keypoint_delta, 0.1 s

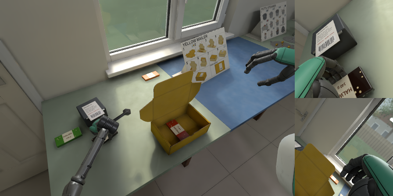R 342 303 401, -39 86 32, -67 -50 54, 42, tips 15 18 124, 21 76 125, 4 75 125, -13 76 121, -27 78 109. L -215 658 416, 0 100 0, 70 0 -72, 51, tips 16 -15 124, 21 -81 125, 4 -81 125, -12 -81 121, -27 -79 109. Base. Camera 679, -1 70 71, 100 2 0

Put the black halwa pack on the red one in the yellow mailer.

R500500500503502497497498502t500500500i500500500m500501500r500501500l500500500 L500498500490500511510500490t500483497i500511499m500505499r500503500l500501500 B500500500
